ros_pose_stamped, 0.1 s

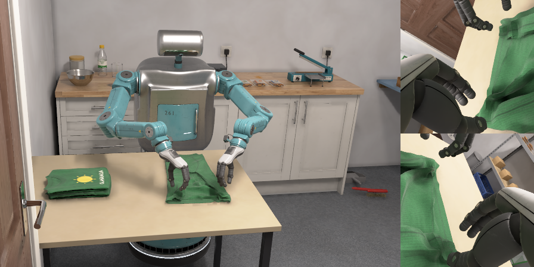R 693 -89 61, 14 -1 -99, 77 63 10, 35, tips 15 22 125, 21 72 126, 4 72 125. L 701 96 68, 19 1 -98, -65 75 -12, 30, tips 15 -24 125, 21 -69 126, 4 -69 125. Base. Camera 2232 -377 856, -91 22 -35, 21 98 5
right_pose: {position: {x: 0.6927, y: -0.0894, z: 0.0613}, orientation: {x: 0.427, y: 0.901, z: 0.024, w: 0.065}}
right_gripper: {position: 0.0349}
right_thumb: {thumb_x: 0.0148, thumb_y: 0.0217, thumb_z: 0.1248}
right_index: {index_x: 0.0211, index_y: 0.0716, index_z: 0.1255}
right_middle: {middle_x: 0.0041, middle_y: 0.0717, middle_z: 0.1255}
left_pose: {position: {x: 0.7012, y: 0.0957, z: 0.0680}, orientation: {x: -0.351, y: 0.931, z: -0.029, w: 0.091}}
left_gripper: {position: 0.0302}
left_thumb: {thumb_x: 0.0154, thumb_y: -0.0242, thumb_z: 0.1245}
left_index: {index_x: 0.0209, index_y: -0.0694, index_z: 0.1256}
left_middle: {middle_x: 0.0041, middle_y: -0.0694, middle_z: 0.1254}
base: {forward: 0.0000, left: 0.0000, turn_left: 0.000}

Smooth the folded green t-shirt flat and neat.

right_pose: {position: {x: 0.6946, y: -0.0905, z: 0.0613}, orientation: {x: 0.439, y: 0.896, z: 0.020, w: 0.063}}
right_gripper: {position: 0.0295}
right_thumb: {thumb_x: 0.0148, thumb_y: 0.0267, thumb_z: 0.1248}
right_index: {index_x: 0.0211, index_y: 0.0686, index_z: 0.1255}
right_middle: {middle_x: 0.0041, middle_y: 0.0687, middle_z: 0.1255}
left_pose: {position: {x: 0.7032, y: 0.0962, z: 0.0680}, orientation: {x: -0.360, y: 0.929, z: -0.025, w: 0.086}}
left_gripper: {position: 0.0251}
left_thumb: {thumb_x: 0.0154, thumb_y: -0.0281, thumb_z: 0.1245}
left_index: {index_x: 0.0209, index_y: -0.0654, index_z: 0.1256}
left_middle: {middle_x: 0.0041, middle_y: -0.0664, middle_z: 0.1254}
base: {forward: -0.0001, left: 0.0000, turn_left: 0.000}
